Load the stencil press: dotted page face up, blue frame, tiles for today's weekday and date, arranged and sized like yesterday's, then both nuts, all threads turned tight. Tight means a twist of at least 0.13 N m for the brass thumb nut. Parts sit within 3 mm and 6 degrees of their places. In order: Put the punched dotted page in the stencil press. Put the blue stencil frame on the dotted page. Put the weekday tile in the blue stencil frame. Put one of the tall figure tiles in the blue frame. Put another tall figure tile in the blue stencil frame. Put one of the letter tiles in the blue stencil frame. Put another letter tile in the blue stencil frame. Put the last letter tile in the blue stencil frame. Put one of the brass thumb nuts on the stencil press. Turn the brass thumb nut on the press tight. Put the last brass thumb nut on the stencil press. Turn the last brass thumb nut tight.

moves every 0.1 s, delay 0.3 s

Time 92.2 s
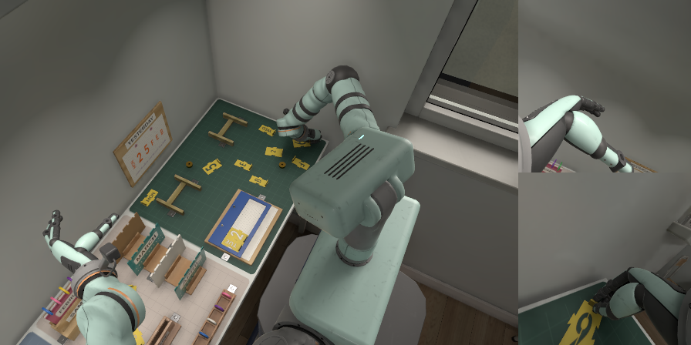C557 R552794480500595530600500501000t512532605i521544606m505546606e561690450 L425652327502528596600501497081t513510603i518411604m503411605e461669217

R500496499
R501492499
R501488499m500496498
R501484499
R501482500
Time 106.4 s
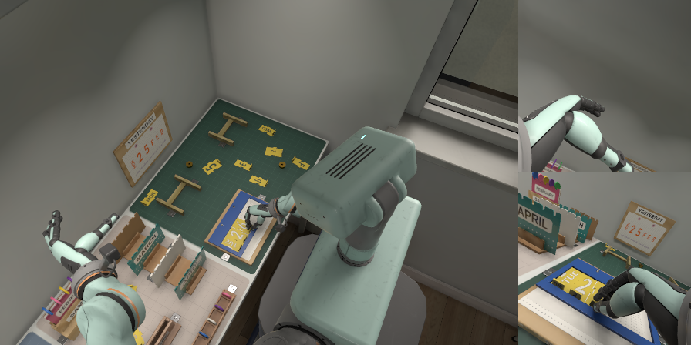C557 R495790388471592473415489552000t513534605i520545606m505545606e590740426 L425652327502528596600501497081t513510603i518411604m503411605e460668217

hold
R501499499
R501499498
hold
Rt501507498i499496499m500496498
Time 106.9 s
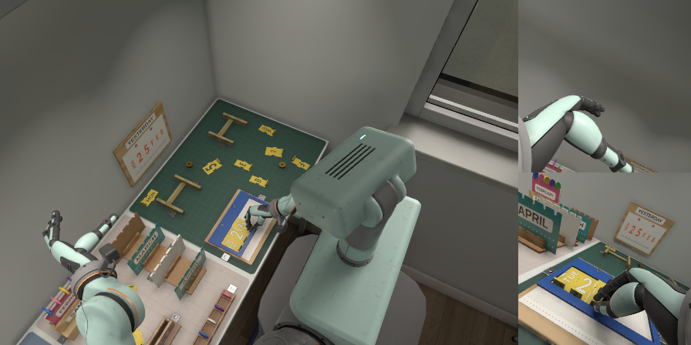C557 R495790388471592474415488552000t513534605i520545606m505545606e591740426 L425652327502528596600501497081t513510603i518411604m503411605e460668217

Rt500503499i500499499m500499499
Rt500499500i500501500m500501500
Rt500499500m500501500
Rt500498500i500502500m500502500
Rt500498500i500503500m500503500
Rt500494500i500506500m500505500
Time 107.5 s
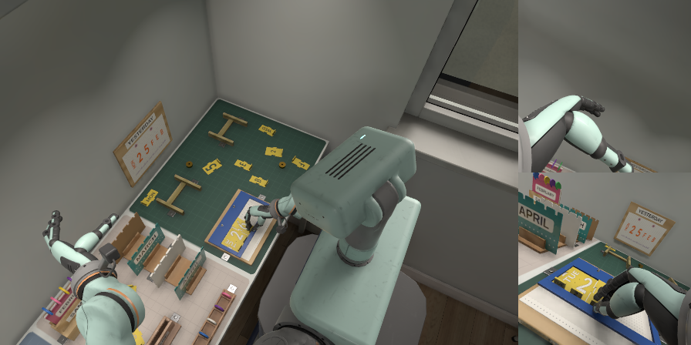C557 R495790387471592474415489552001t513532605i521546606m505546606e591740426 L425652327502528596600501497081t513510603i518411604m503411605e460668217

Rt500493500
Rt500493499
Rm500501499
hold
hold
Ri499499499
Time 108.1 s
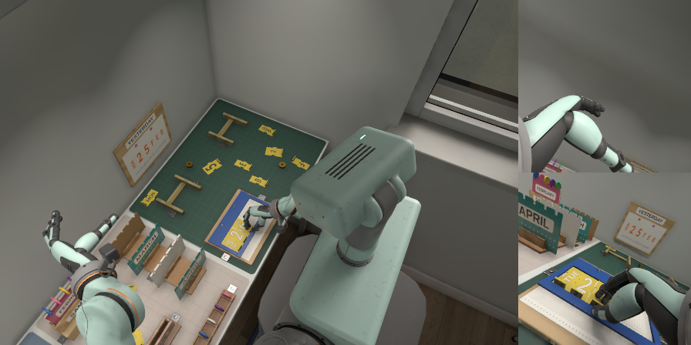C557 R495790387471592474415489552012t513527605i520552606m505551606e591740426 L425652327502528596600501497081t513510603i518411604m503411605e460668217

R501498500t500501500
R501497500t500502500
R501495500
R501492500
R501489501502496501500
R503486504504491502500
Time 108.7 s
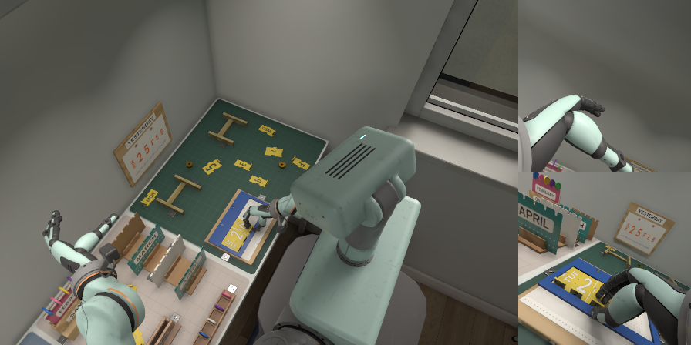C557 R495790387471592474415489552014t513525604i520551605m505552605e591740426 L425652327502528596600501497081t513510603i518411604m503411605e460668217

R505487507507483503500
R506489510510476503500e494461530
R507493513512471503500
R508496515513467503500
R509498515512465502500
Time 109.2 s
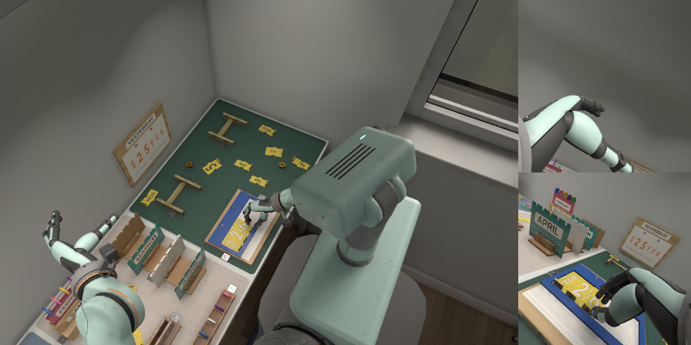C557 R496785389473593476409483538012t513526604i520551605m505552605e591733432 L425652327502528596600501497081t513510603i518411604m503411605e460668217

R509498515512465501500
R508498515511465501500
R508498514511464500500
R508498515510464499500
R508498515509464499500
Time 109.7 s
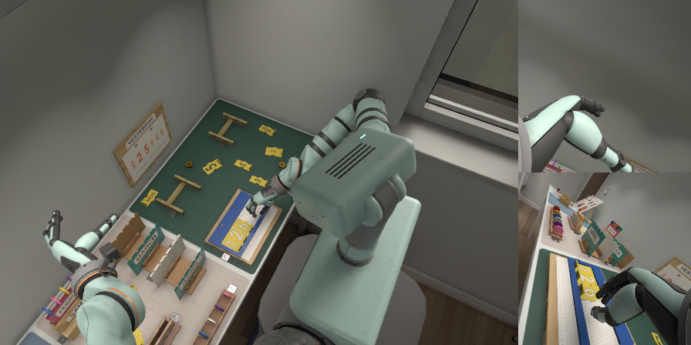C557 R501783398481597485409477466012t513526604i520551605m505552605e583708446 L425652327502528596600501497081t513510603i518411604m503411605e461668217

R508498515510464498500e449463497
R509498516510464496500
R511498518509464495500
R512498522508464495500e470486492
R516499529507465495500e486496496
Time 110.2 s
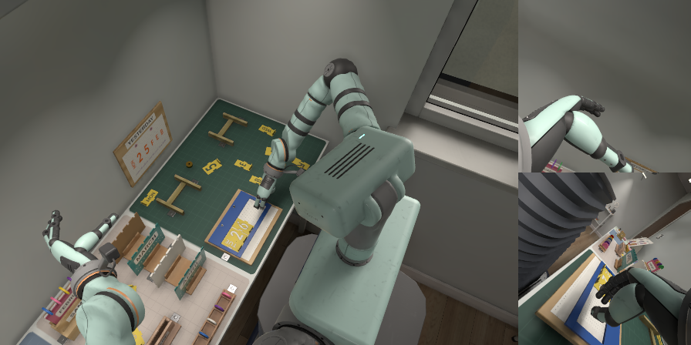C557 R506783406489599494452489413012t513526604i520551605m505552605e559684450 L425652327502528596600501498081t513510603i518411604m503411605e461668217

R521500536506466495500e493500498
R523499542506467494500e499504500
R525499545505467493500e502506501
R527500547505468493500e501508501
R526500547505468493500e502508501
